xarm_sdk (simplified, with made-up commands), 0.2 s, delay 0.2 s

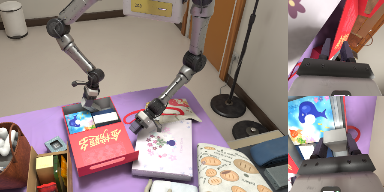R 274 -309 121, 24 -30 -92, -79 -61 -1, 55. L 387 15 99, 68 -50 -53, 51 -20 84, 31. Base. Camera 1431 353 1243, -74 -21 -64, -29 96 3
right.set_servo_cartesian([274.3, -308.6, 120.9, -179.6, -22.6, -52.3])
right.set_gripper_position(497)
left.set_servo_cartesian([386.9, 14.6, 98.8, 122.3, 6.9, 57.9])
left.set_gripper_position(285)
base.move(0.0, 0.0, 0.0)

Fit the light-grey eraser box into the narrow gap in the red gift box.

right.set_servo_cartesian([274.3, -308.6, 111.9, -179.6, -22.6, -52.4])
right.set_gripper_position(632)
left.set_servo_cartesian([386.9, 14.4, 98.7, 122.3, 6.9, 57.9])
base.move(-0.1, 0.0, 0.0)
